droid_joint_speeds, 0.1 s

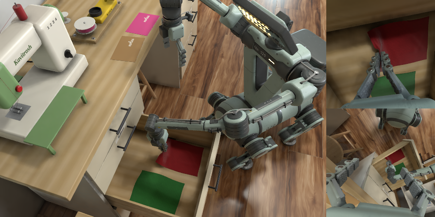R joints 134 30 -99 85 -53 107 -123, 495 -115 850, 0 0 -100, 0 100 0, 116. L joints 89 5 -112 51 109 -79 90, 643 13 422, -13 1 -99, -72 69 10, 3. Torso joints 13. Camera 843 605 1577, -21 -56 -80, -89 45 -8

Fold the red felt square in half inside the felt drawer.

[0.00, 0.00, 0.00, 0.01, 0.00, -0.01, 0.00, 0.00, 0.20, 0.26, -0.01, 0.46, 0.06, -0.35, 0.14, 1.00, 0.002]
